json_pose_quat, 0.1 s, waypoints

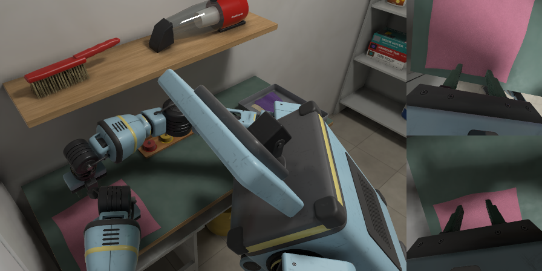R 704 -84 61, 22 -21 -95, -68 -73 0, 51. L 559 54 62, 19 -18 -97, -69 -72 0, 54. Base. Camera 256 525 881, 10 -74 -67, -99 -12 -1
{"right": {"position": [0.704, -0.084, 0.061], "rotation": [0.057, 0.919, -0.363, 0.142], "gripper": 0.051}, "left": {"position": [0.559, 0.054, 0.062], "rotation": [0.051, 0.920, -0.369, 0.122], "gripper": 0.054}, "base": [0.000, 0.000, 0.000]}

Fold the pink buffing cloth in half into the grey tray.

{"right": {"position": [0.711, -0.083, 0.058], "rotation": [0.054, 0.918, -0.364, 0.144]}, "left": {"position": [0.567, 0.058, 0.059], "rotation": [0.052, 0.917, -0.377, 0.122]}}
